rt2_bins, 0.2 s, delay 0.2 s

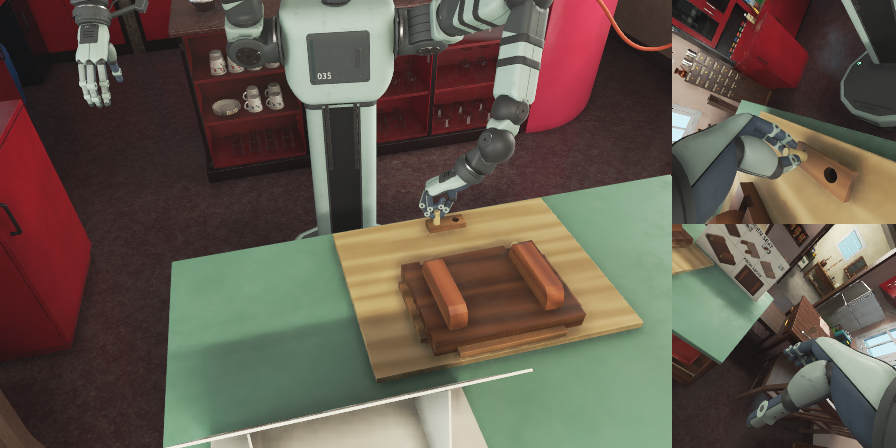R 371 -442 357, 0 0 -100, 100 0 0, 81, tips 13 -10 103, 18 89 104, 3 90 105, -11 90 102. L 438 197 59, 10 -2 -100, 21 98 0, 6, tips 13 -31 104, 20 -49 105, 5 -50 105, -8 -34 53. Base. Camera 1311 -8 798, -76 -2 -65, 2 100 -5

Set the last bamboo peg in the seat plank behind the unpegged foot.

0 128 128 128 128 128 128 0 128 128 128 128 128 128 128 128 128 128 128 128 136 125 144 128 128 128 255 128 128 128 128 128 128 128 128 128 128 128 127 128 128 128
